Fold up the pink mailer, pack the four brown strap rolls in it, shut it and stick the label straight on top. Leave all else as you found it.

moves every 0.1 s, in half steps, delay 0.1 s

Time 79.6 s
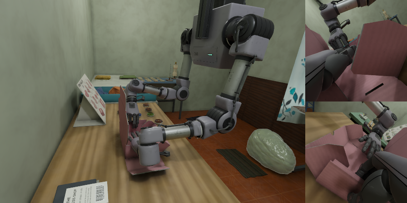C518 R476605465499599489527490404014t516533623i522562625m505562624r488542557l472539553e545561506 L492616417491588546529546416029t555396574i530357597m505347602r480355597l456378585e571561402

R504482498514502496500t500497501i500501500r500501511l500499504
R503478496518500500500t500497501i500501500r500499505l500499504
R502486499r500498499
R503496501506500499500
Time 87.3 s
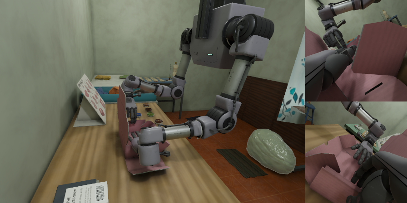C518 R474597465507598480530479407024t515527624i522566625m505567625r489540566l473538559e538561513 L492616417491588546529546416029t555396574i530357597m505347602r480355597l456378585e571560402

hold
hold
R500502500
hold
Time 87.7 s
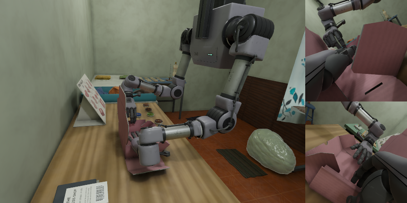C518 R473597465507598480530479407024t515527624i522566625m505567625r489540566l473538559e537561513 L492616417491588546529546416029t555396574i530357597m505347602r480355597l456378585e571560402

hold
Rt500504500i500497500m500497500
R502498499t500505500i500495500m500495500
Rt500505500
Rt500505500i500495500m500495500
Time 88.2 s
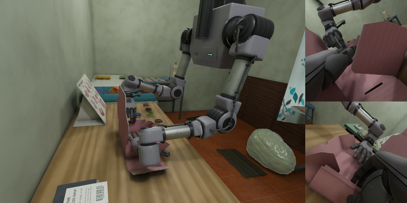C518 R473597465507598480530479407019t515530624i522564625m505564625r489540566l473538559e537561512 L492616417491588546529546416029t555396574i530357597m505347602r480355597l456378585e571560402

Rt500504500i500495500m500495500
Rt500504500i500495500m500495500
Rt500505500i500495500m500495500
Rt500505500i500499500m500501500
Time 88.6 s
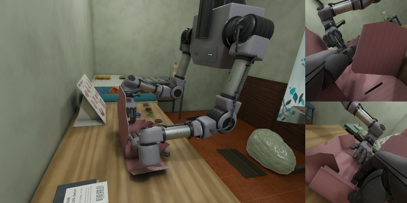C518 R473597465507598480530479407008t515535624i521558626m505559625r489540566l473538559e537561512 L492616417491588546529546416029t555396574i530357597m505347602r480355597l456378585e571560402

Rt501506498i500496499m500497499
Rt502519492i499490496m500490495r500500498l500500498
Rt504529485i499483492m500484491r500500497
Rt504532483i499482491m500483490l500500497
